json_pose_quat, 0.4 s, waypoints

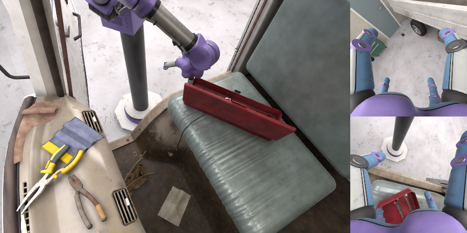R 437 -297 106, -33 46 -82, 88 46 -9, 159, tips 0 -89 179, 144 0 159, 0 89 179, -147 2 156. L 473 685 491, 73 42 -54, 57 -80 15, 195, tips 0 110 179, 110 0 179, 0 -110 179, -110 0 179. Camera 580 -965 817, -11 49 -86, 93 35 8
{"right": {"position": [0.437, -0.297, 0.106], "rotation": [0.274, -0.507, -0.809, -0.115], "gripper": 0.159, "thumb": [0.000, -0.089, 0.179], "index": [0.144, 0.000, 0.159], "middle": [0.000, 0.089, 0.179], "ring": [-0.147, 0.002, 0.156]}, "left": {"position": [0.473, 0.685, 0.491], "rotation": [0.080, -0.824, -0.303, -0.472], "gripper": 0.195, "thumb": [0.000, 0.110, 0.179], "index": [0.110, 0.000, 0.179], "middle": [0.000, -0.110, 0.179], "ring": [-0.110, 0.000, 0.179]}}

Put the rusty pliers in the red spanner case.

{"right": {"position": [0.411, -0.324, 0.099], "rotation": [0.283, -0.501, -0.817, -0.042], "thumb": [0.000, -0.090, 0.179], "index": [0.146, 0.000, 0.157], "middle": [0.000, 0.090, 0.179], "ring": [-0.146, -0.005, 0.157]}}
